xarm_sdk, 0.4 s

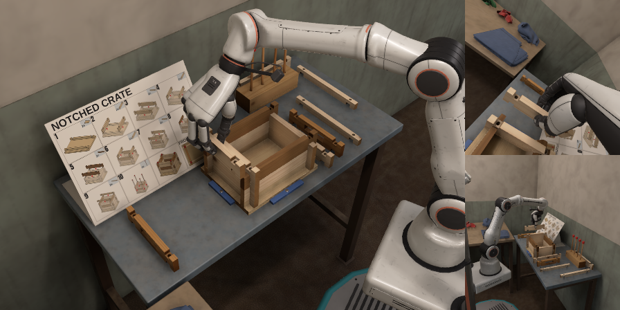R 632 148 1020, -1 -4 -100, 33 94 -4, 10, tips 21 51 176, 33 83 178, 9 82 178, -15 60 80, -31 60 72. Base. Camera 133 920 1925, 35 -60 -72, -87 -50 0
arm.set_servo_cartesian([632.4, 147.6, 1019.5, -177.6, 0.5, 160.5])
arm.set_gripper_position(63)
arm.move_thumb(21.4, 51.3, 176.3)
arm.move_index(33.0, 82.8, 177.7)
arm.move_middle(8.9, 82.5, 177.8)
arm.move_ring(-14.6, 60.3, 79.7)
arm.move_little(-31.4, 59.7, 72.0)
base.move(0.0, 0.0, 0.0)

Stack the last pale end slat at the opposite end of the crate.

arm.set_servo_cartesian([595.4, 40.4, 1034.5, -178.1, 0.0, 160.4])
arm.set_gripper_position(0)
arm.move_thumb(24.4, 77.7, 166.2)
arm.move_index(31.2, 70.1, 172.9)
arm.move_middle(8.0, 69.5, 171.9)
arm.move_ring(-14.9, 60.6, 79.5)
arm.move_little(-30.8, 59.7, 71.8)
base.move(0.1, 0.0, 0.0)
